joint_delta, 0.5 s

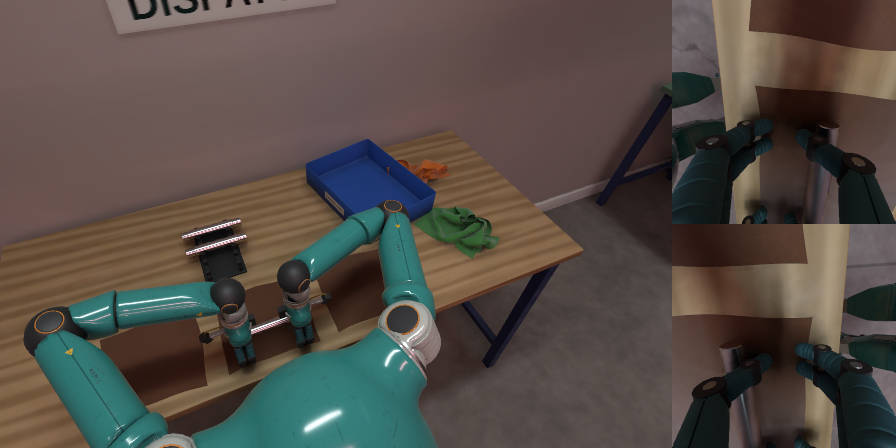R joints 97 58 -65 140 91 -93 -67, 310 -108 23, -1 0 -100, -99 16 1, 25, tips 0 -22 146, 12 20 146, -12 20 147. L joints 117 47 -83 127 -85 80 96, 337 33 27, 0 0 -100, 99 -15 0, 24, tips 0 22 145, 12 -20 147, -12 -20 147. Torso joints 410. Base. Camera -181 104 977, 58 -37 -72, -53 -85 1

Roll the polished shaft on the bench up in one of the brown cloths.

R492498493500487503500501t500500500i500500500m500500500 L493497494501489496503501t500500500i500500500m500500500
